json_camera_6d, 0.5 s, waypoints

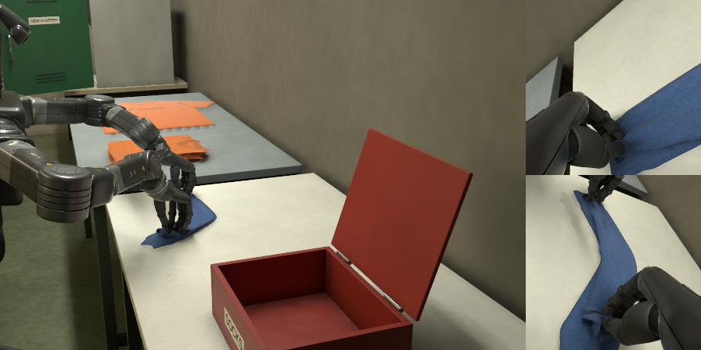R -238 136 1597, 1 95 30, 52 -26 81, 0, tips 14 40 124, 21 54 126, 4 53 125, -13 52 122, -28 53 110. L -239 55 1871, 1 95 30, -90 14 -41, 1, tips 14 -39 125, 22 -54 126, 4 -56 125, -13 -55 122, -29 -57 110. Base. Camera 620, -1 -95 -30
{"right": {"position": [-0.238, 0.136, 1.597], "rotation": [-0.856, -0.144, 0.497, 0.517, -0.263, 0.814], "gripper": 0.000, "thumb": [0.014, 0.040, 0.124], "index": [0.021, 0.054, 0.126], "middle": [0.004, 0.053, 0.125], "ring": [-0.013, 0.052, 0.122], "little": [-0.028, 0.053, 0.110]}, "left": {"position": [-0.239, 0.055, 1.871], "rotation": [0.437, 0.265, -0.859, -0.899, 0.142, -0.414], "gripper": 0.001, "thumb": [0.014, -0.039, 0.125], "index": [0.022, -0.054, 0.126], "middle": [0.004, -0.056, 0.125], "ring": [-0.013, -0.055, 0.122], "little": [-0.029, -0.057, 0.110]}, "base": [0.000, 0.000, 0.000]}

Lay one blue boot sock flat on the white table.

{"right": {"position": [-0.237, 0.136, 1.597], "rotation": [-0.856, -0.145, 0.497, 0.517, -0.262, 0.815], "gripper": 0.010, "thumb": [0.015, 0.034, 0.125], "index": [0.021, 0.059, 0.126], "middle": [0.004, 0.058, 0.125], "ring": [-0.013, 0.058, 0.122], "little": [-0.028, 0.061, 0.110]}, "left": {"position": [-0.239, 0.057, 1.872], "rotation": [0.438, 0.267, -0.859, -0.899, 0.141, -0.414], "gripper": 0.040, "thumb": [0.015, -0.021, 0.124], "index": [0.020, -0.076, 0.123], "middle": [0.004, -0.073, 0.125], "ring": [-0.013, -0.069, 0.122], "little": [-0.028, -0.072, 0.110]}, "base": [0.000, 0.000, 0.000]}
